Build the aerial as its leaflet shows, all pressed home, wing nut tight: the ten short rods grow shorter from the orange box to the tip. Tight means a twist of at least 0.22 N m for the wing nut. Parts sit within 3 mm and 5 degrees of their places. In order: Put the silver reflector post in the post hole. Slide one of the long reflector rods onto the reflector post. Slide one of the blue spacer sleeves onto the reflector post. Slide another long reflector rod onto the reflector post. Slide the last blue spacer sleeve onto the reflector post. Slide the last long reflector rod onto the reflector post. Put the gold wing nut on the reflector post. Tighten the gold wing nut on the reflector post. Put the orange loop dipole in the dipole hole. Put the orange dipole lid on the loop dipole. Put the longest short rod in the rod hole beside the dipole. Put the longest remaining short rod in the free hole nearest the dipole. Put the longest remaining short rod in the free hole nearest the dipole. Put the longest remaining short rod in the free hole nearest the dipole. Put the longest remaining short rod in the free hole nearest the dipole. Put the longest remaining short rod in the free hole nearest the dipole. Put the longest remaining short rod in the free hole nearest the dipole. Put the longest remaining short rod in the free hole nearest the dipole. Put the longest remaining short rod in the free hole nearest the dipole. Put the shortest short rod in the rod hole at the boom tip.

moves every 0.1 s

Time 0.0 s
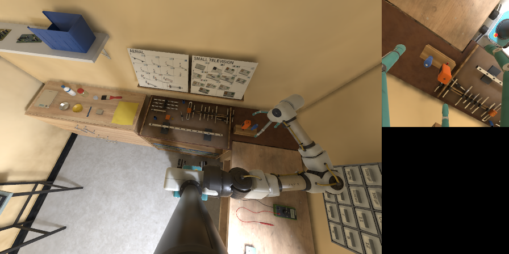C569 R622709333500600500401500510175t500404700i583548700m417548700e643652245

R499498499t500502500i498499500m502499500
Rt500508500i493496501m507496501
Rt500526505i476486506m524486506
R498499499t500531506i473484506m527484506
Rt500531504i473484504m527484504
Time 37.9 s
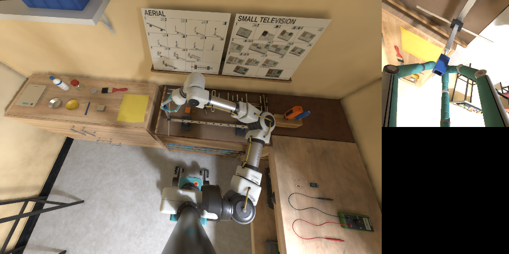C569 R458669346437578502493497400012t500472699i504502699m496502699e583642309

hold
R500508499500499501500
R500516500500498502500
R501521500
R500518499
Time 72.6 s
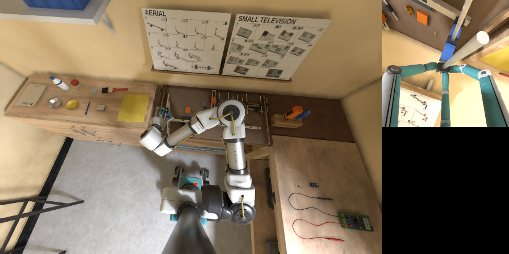C569 R456681348506558581401492513017t500476699i508507700m492505701e536606305

Rt500503500m501499498
Rt500504501m500499498
Rt500506501
Rt500508499m504501498
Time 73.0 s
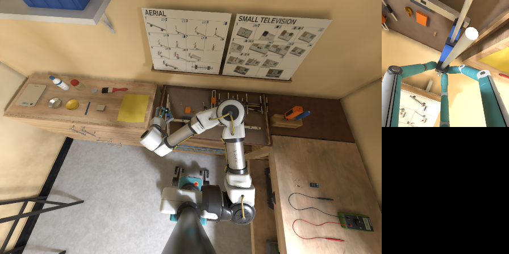C569 R456682348506558581401492513017t500474701i505506699m489504699e536607305

Rt500492500i503498500m506501498
Rt500494499i504497500m509501498
Rt500494499m510501499
Rt500493499i503497500m507501501
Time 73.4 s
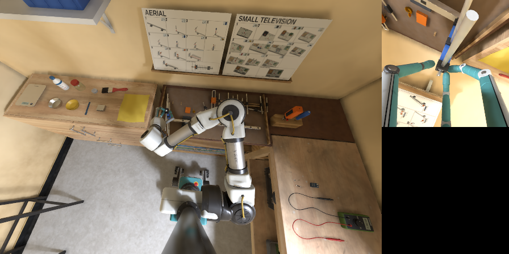C569 R456682348505558581401492513021t500468701i509506700m495507699e536607305

Rt500491500m504498501
Rt500490500i502497500m499494501
Ri502497500m494493501
hold
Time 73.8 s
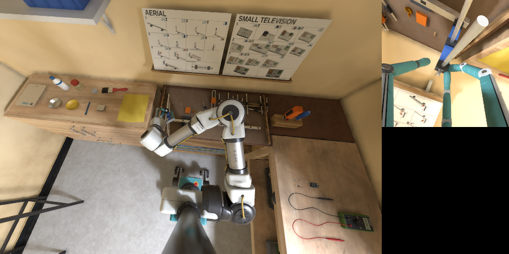C569 R456682348505558581401492513028t500457700i510505700m497506700e536607305

Rm494498499
R501499500i502498500m492497499
Ri503498500m492496499
Rm496497498
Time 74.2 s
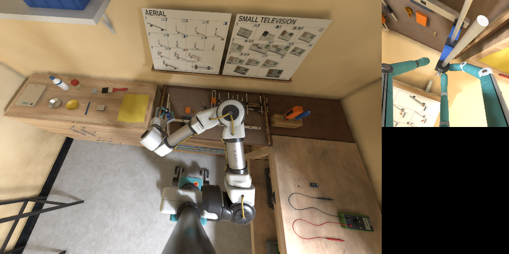C569 R456682348505558581401492513034t500456700i512505700m488503700e536607305

Ri502497500m502501499
Ri502497500m505502500
R499499499i503497500m505502501
R497499499
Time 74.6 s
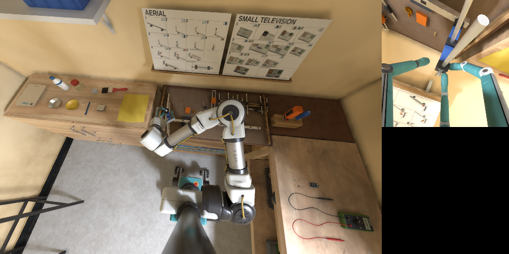C569 R456682348505558581401492513033t500456700i514505700m490504699e536607305

R494499497i503497500m503501500
R491498487m504501500
R489495476499499501500i502498500m504501500e491495496
R493488468496498504500t500501500m501500500
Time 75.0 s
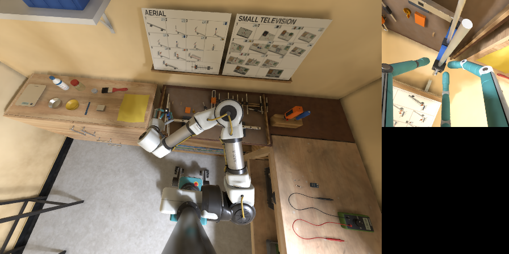C569 R454682346505559581401492513033t500456700i517502700m494505699e533606305

R500481468491496509500t500502500m498499500
R514476474482492516500t500503499
R527477482474487522500
R538488489469483525500
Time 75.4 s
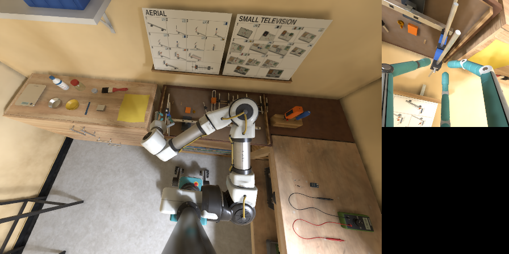C569 R455677336493568573402481509032t500459700i517502700m493504699e551606306

R542504494467480526500
R540523496470479525500
R535539497473480524500
R527552496477482522500e577578476
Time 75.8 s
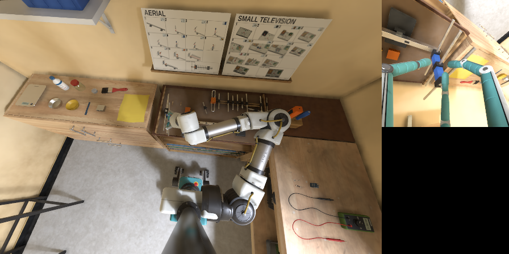C569 R466682331454582534413451498032t500459699i518502700m493504700e590629303

R518560495479485520500
R508565494482487518500
R498565493485490517500
R488554494489493512500
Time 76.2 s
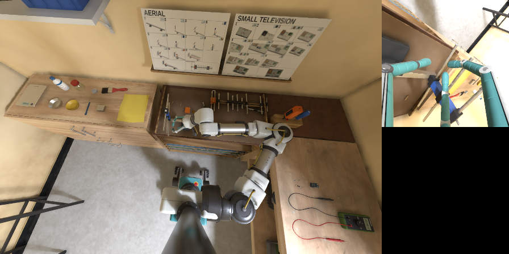C569 R469700328434575510425434498032t500459699i518502700m493504700e605653297

R481538495493496508500
R483519496
R490508498
hold
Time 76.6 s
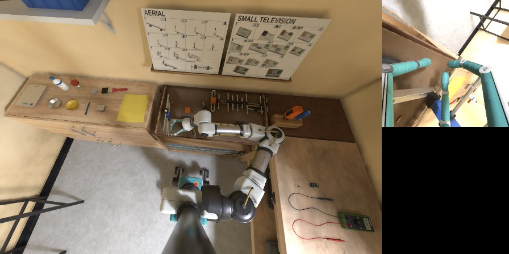C569 R463713326427568500432427500032t500459699i518502700m493504700e603662297

hold
R499499499
R498499499
R495498499e498496502
R491497499
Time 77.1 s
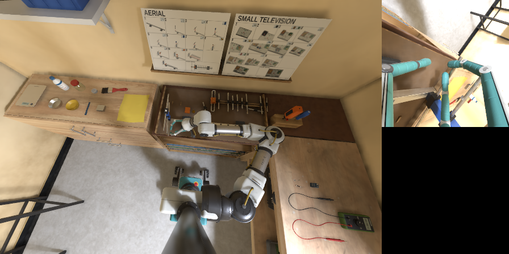C569 R463713326427569500431427500032t500459699i518502700m493504700e603662298

R489497499
R489499498
hold
hold
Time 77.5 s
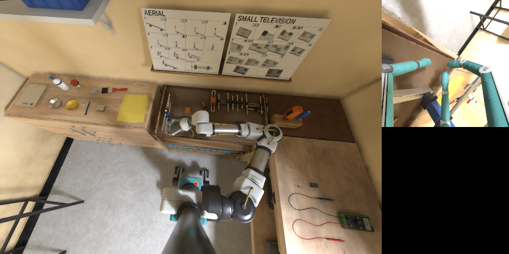C569 R460712326427569500431427500032t500459699i518502700m493504699e600661299

R498499499
hold
hold
R509494500
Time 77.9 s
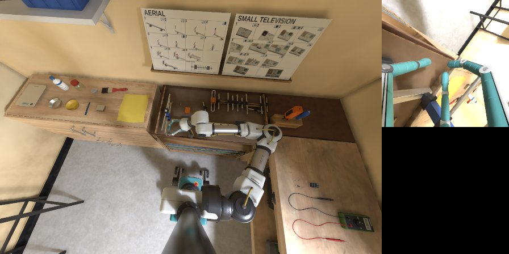C569 R460712326427569500431427500032t500459699i518502700m493504699e600661299

R521488503500500498500
R533482514502499494500
R539480525503496488500
R539481539503494482500
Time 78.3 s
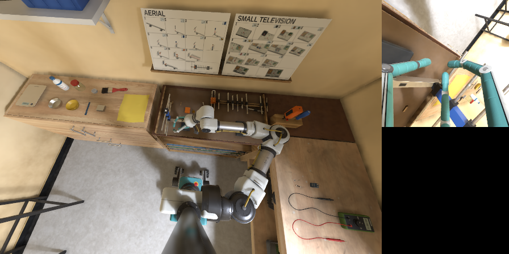C569 R471707331433574500426433497032t500459699i518502700m493504699e605656297

R538485547502492477500
R535490553501491475500e469464520
R532496555501490473500e459467524
R530503556501490473500e452472525
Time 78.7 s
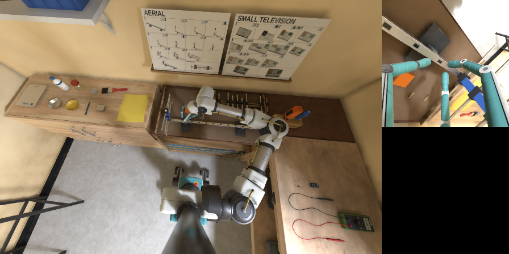C569 R485706349456590495411456487032t500459699i518502700m493504699e596644302

R528510555501491472500e447480525
R526515554503492472500e444483523
R524518551505493472500
R520516542507495476500
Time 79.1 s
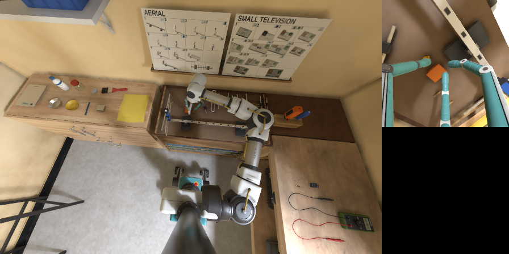C569 R497712367487599495404486477032t500459699i518502700m493504699e578637310

R515512531507497481500
R509507518
R504503508503499494500
hold
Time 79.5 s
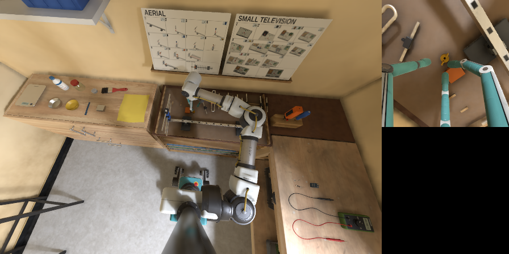C569 R501714373499600499403499475032t500459699i518502700m493504699e570637312

R499499499501500499500
R499499499
Rt500508500i490503499
Rt500506501
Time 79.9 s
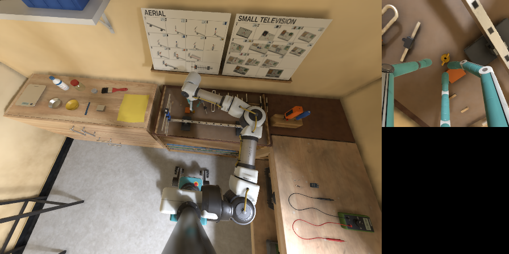C569 R501714374500600500403500475029t500461699i516503700m493504699e570636312

Rt500506501
Rt500506501
Rt500508500
Rt500508500
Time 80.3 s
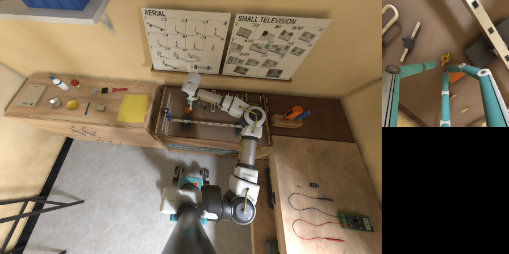C569 R501714374500600500403500475018t500471700i508505700m493504699e570636312

Rt500508500
Rt500508500
Rt500508499
hold
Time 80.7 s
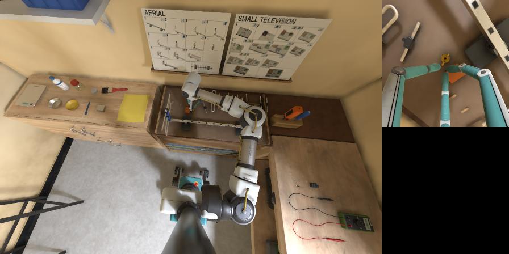C569 R501714374500600500403500475011t500483700i508505700m493504699e570637312

hold
R499510499500498500500t500501500
R499522499500497500500
R500530499500497500500
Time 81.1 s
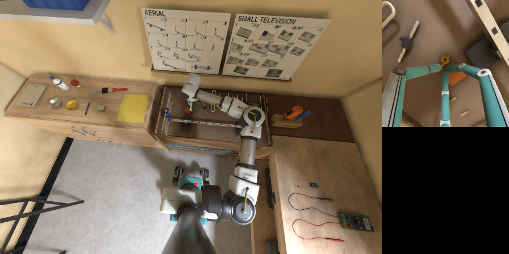C569 R501717374500600500404500473010t500484699i508505700m493504699e570638313

R500527499
R499517499
hold
hold
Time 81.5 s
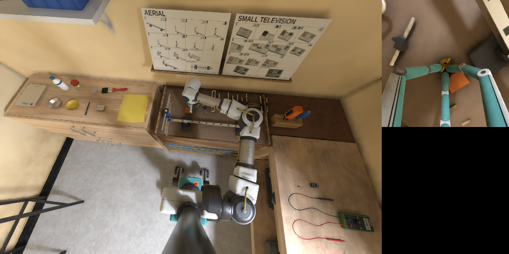C569 R501725373500600500404500472010t500484699i508505700m493504699e570642313

hold
hold
Rt500505500i496497500m504498500
hold
Rt500505500i496497500m504498500
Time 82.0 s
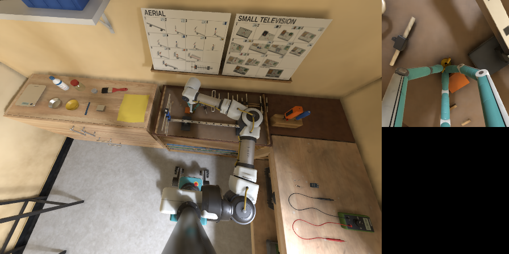C569 R501725374500600500404500472004t500488700i506503700m494503700e570643313

Rt500503499i496498498m504498498
Rt500509496i488494494m512494494
Rt500514494i481490490m519489490
Rt500515494i480489490m520488490
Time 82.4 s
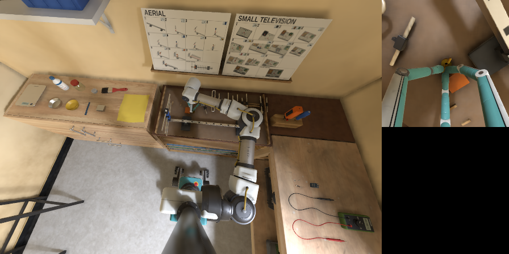C569 R501725374500600500404500472000t500490698i504502699m496502699e570643313

R499497499
R499485499e499491499
R497470498500499500500m520489490e497484499
R487452495499496499500e487476500
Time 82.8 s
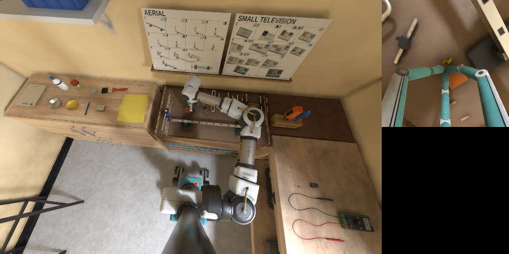C569 R501721373500600500404500472000t500490698i504502699m496502699e570640313

R475441491498492498500e477472500
R462436487498489497500e463469502
R454435483498486496500e456468500
R450436479499485495500e452469498
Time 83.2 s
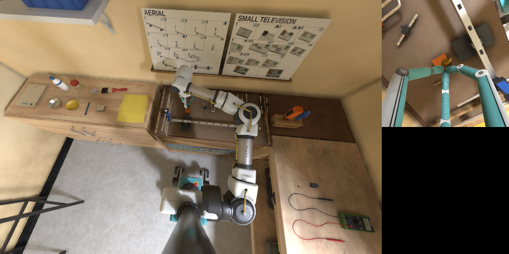C569 R489698369503600498409502459000t500490698i504502699m496502699e560629313

R448437477499485495500e447470496
R446441475500485496500e449472493
R444445472500485497500e449475492
R443452468501483500500e457478489
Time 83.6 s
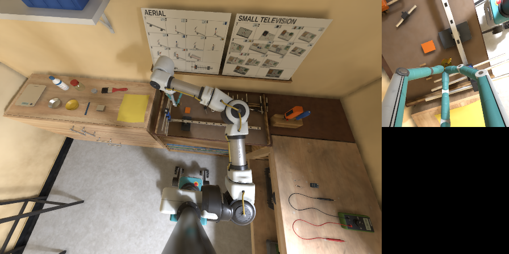C569 R474681362508600499416506446000t500490698i504502699m496502699e543619311

R444461464501483503500e466482490
R454478466500484506500
R466491473500487507500
R481499482499492506500
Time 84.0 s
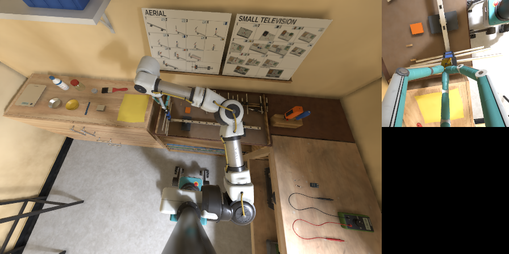C569 R457671351502600501429502430000t500490698i504502699m496502699e536614309

hold
hold
hold
hold
R499507499500500501500
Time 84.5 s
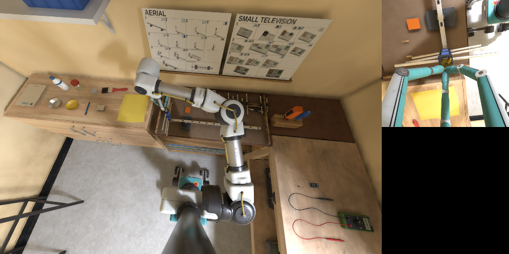C569 R455672350500600500430500429000t500490698i504502699m496502699e536615309

R499514499500500502500
R499514499
hold
R500504499
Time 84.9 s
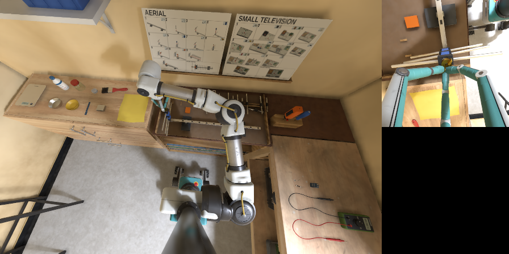C569 R455675350498600500430499429000t500491698i503503699m496503699e538617310

Rt500513495
hold
R501501499
R501496499
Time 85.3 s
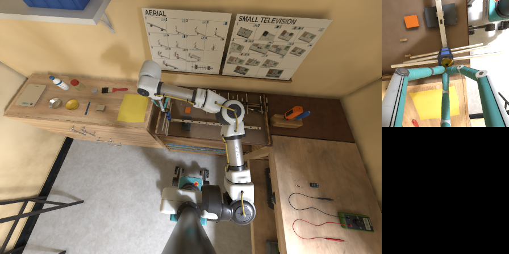C569 R455675350498600500430499429000t500492697i503503699m496503699e538618310

R501491499
R500491499
hold
R499496498
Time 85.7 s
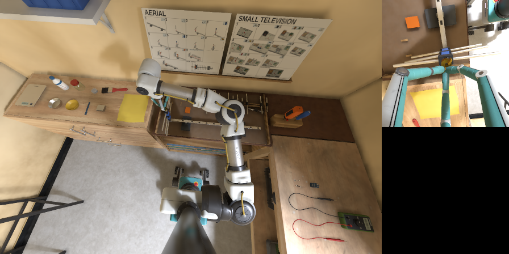C569 R455673350498600500430499429000t500492697i504503699m496503699e538617310

hold
hold
R500505499499500501500
R501511500
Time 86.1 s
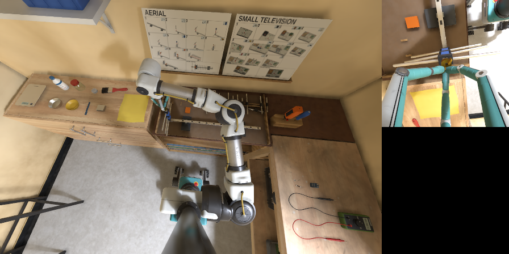C569 R455673350498600499430498429000t500492697i504503699m496503699e538617310

R501511500499500501500
R500506500499500501500
R499501499
hold
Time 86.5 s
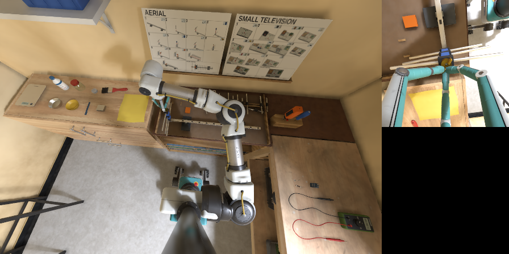C569 R455676350497600498430496429000t500491697i504503699m496503699e539619311

hold
R500499499500506500500t500507498i490494496m510494496e500496499
R500499500500513499500t500499500i500500501m501500500
R501499500500524499500i501500500m499500500
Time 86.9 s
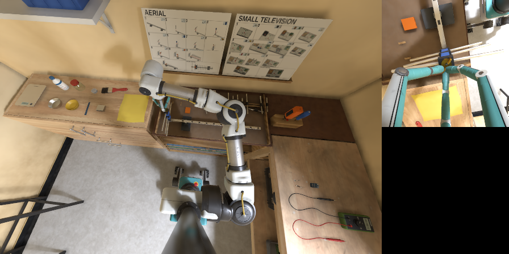C569 R456676350497600498424496435003t500490698i505504700m495504700e539617310

R501500501499534499500t500499500i501501500m499501500
R502500501499547498500t500499500i501501499m498500500e498491496
R503500502499558498500t500498499i502501499m497500499
R504499501500565498500t500493501i508504500m490503500e498484494
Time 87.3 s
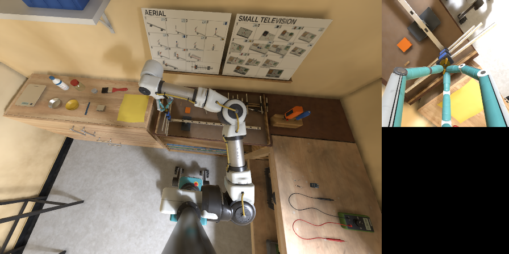C569 R456676351498600499401498484008t500488697i507505699m494507699e539615309

R504499500500568498500i508504500m488503500e499484493
R505499499500568498500t500497501m488502500e498481491
R504499497500568498500t500500501m497500500
R503499497500568498500m501499500
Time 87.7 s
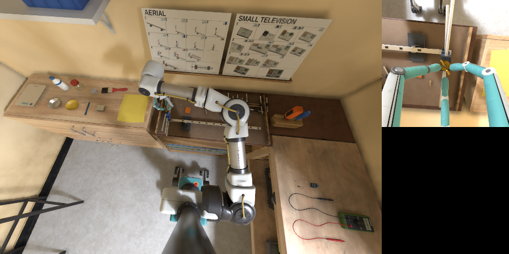C569 R458676351500600500420500559023t500483699i515509699m482509699e539608306

R503499497500569499500m503499500e498484491
R503499496500569500500
R503499495501568500500e497479488
R502499494501568500500t500499500e495479487
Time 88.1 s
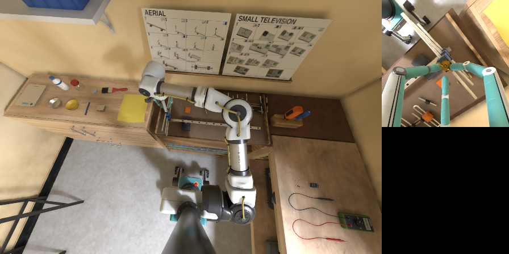C569 R460676350500600500477500597022t500484699i516509699m485509699e538602303

R501499495500568500500e493479485
R499499494500569500500e492480484
R499499494500565500500e491482485
R498499495500546500500
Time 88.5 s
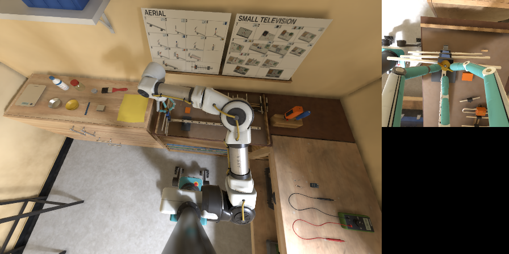C569 R460676348500600500560500580022t500483699i516509699m485509699e536594297

R498499497500525500500t500498500
hold
Ri498499500
hold
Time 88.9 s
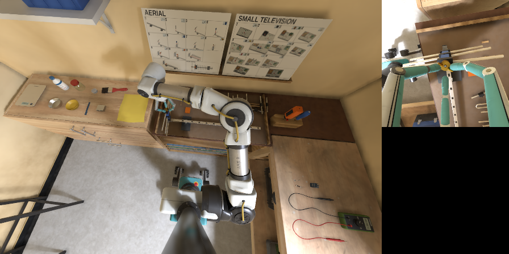C569 R460676348500600500570500571023t500483699i516509700m485509699e535593296

R498498499501495500500t500502500i495498499m504498499
R499498501500475500500t500507498i490494496m509495497
R499496503500451500500t500510497i486492495m513493496e507516513
R499495504500434500500t500506498i492495497m506497498e506522518
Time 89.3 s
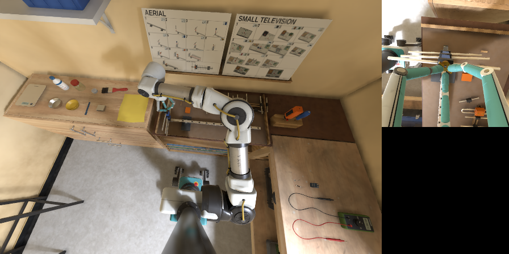C569 R460676349500600500543500590005t500490697i510505698m495503696e536595298

R498492504500427500500t500502500m501499500e506522516
R497491503500425500500i498499500m498502502e504524516
R496491503500424500500t500492503i509505503m489508504e501522514
R494495502500424500500t500492502i509506503e498523514
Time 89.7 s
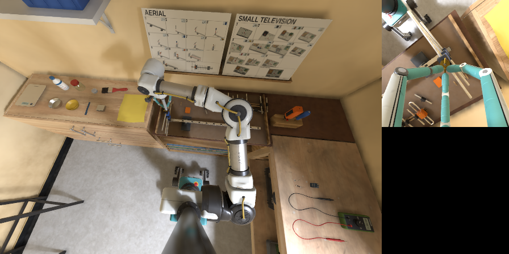C569 R459673351500600500458500591015t500486699i512506699m488507699e538602302

R494497501500424499500m493504502e498523512
R493499499500424499500i501501500m499500500e497523511
R494499499500424500500e497522511
R494499498500424500500e496520510
